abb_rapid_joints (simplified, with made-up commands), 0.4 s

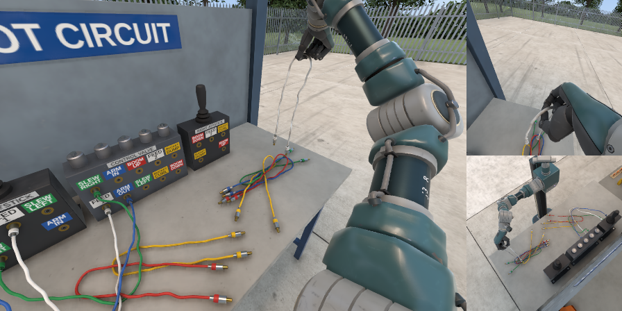R joints 150 73 -112 66 -126 97 -100, 462 -669 434, 47 -5 -88, -9 -100 0, 0, tips 17 42 107, 19 51 108, 7 45 63, -10 43 56, -22 42 51. Torso joints 659. Base. Head -42 36. Camera 117 -65 536, 60 -54 -59, -67 -74 0
MoveAbsJ [149.8,72.7,-111.5,66.1,-125.5,96.8,-100.1], v10, fine, tool0;
g_MoveTo 0.0;
Set_thumb [16.7,42.4,106.9];
Set_index [19.5,50.8,108.2];
Set_middle [6.9,45.3,62.8];
Set_ring [-10.1,42.8,55.7];
Set_little [-22.0,42.2,51.1];
Set_torso [659.0];
Set_base [0.0,0.0,0.0];
Set_head [-42.0,35.9];

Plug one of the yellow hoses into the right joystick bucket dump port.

MoveAbsJ [154.6,80.1,-107.8,80.9,-125.7,102.1,-98.1], v150, fine, tool0;
Set_thumb [20.9,62.5,91.9];
Set_index [24.0,32.1,92.7];
Set_ring [-10.3,42.5,56.0];
Set_little [-21.4,41.3,51.7];
Set_base [0.0,-0.1,0.0];
